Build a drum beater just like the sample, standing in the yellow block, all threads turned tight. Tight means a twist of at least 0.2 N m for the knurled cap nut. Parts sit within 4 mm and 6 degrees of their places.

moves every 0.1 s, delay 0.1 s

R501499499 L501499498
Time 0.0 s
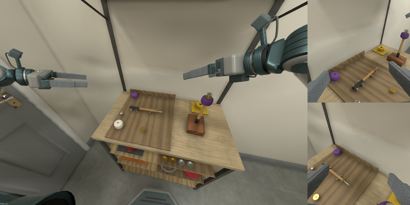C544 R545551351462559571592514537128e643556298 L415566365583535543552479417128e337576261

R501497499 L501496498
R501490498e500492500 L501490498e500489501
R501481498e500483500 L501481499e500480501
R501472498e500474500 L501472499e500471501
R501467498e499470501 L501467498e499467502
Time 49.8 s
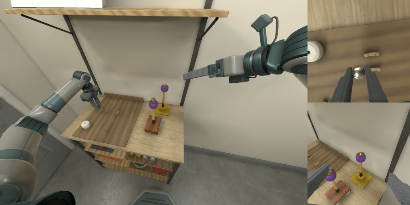C544 R545552351462559571592514537128e643556297 L394642390499600501517500598025e367592310

L562466506500495499500e516465532
L563466506500495499500e520467532
L563467506500495499500e525467534
L563468506500495500500e529470533
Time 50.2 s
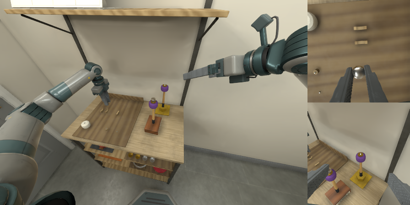C544 R545552351462559571592514537128e643556297 L415631393499600500512500599025e371581319

L564469506500496500500e533471533
L564470506500496500500e535468532
L565471506500496499500e539472531
L565472507500496499500e543473530
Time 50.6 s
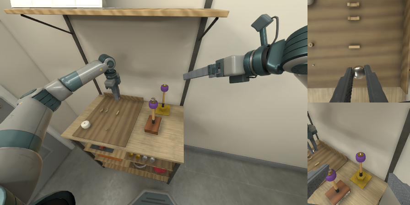C544 R545552351462559571592514537128e642556297 L436621395499600500506500600025e381571330

L565474507500496499500e547475529
L565475507500495500500e550476527
L565475507500494500500e554481525
L566475506500494500500
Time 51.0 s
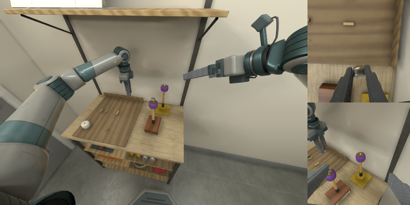C544 R545552351462559571592514537128e642556297 L458613398499600500501500600025e395562340

L566476506501495500500e558480520
L567477506501495500500e559474517
L566478507501495499500
L566478507501494499500
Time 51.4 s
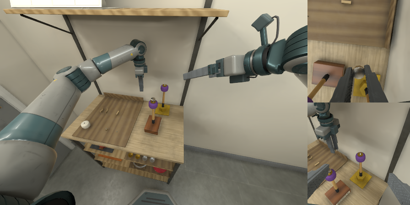C544 R545552351462559571592514537128e642555297 L480605401499600500495500600025e414555347

L566479507501494499500
L567479507501495500500
L565480506501496500500
L562481506501497500500
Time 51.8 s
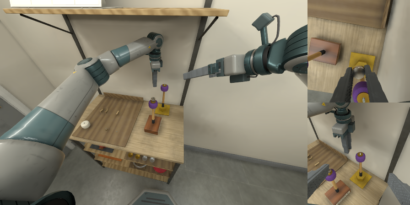C544 R545551351462559571592514537128e642555297 L503598404500600499488500599025e436548350

L553484505
L541488503
L525492502
L511495501
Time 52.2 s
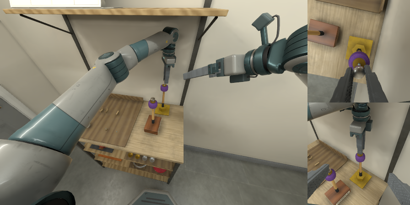C544 R545551351462559571592514537128e641555297 L520593406499600500486500599025e458542348

L503497500
hold
L499499498
hold
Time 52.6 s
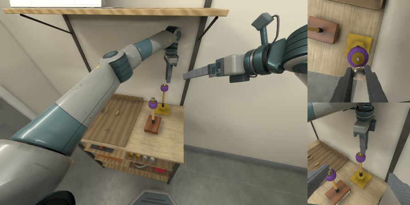C544 R545551351462559571592514537128e642555297 L523593406500600500486500599025e463541347

L498499498500499500500
L496499498500496500500
L494500498500493500500
L492501498500487500500
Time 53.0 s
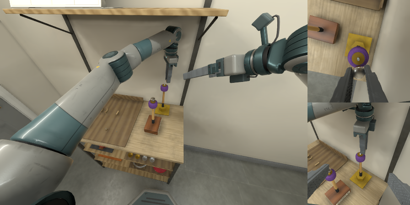C544 R545551351462559571592514537128e642555297 L522593406499600500484500599025e463541347

L492501498500482500500
L491501498500479500500
L491502497499479500500
L491502497499482500500
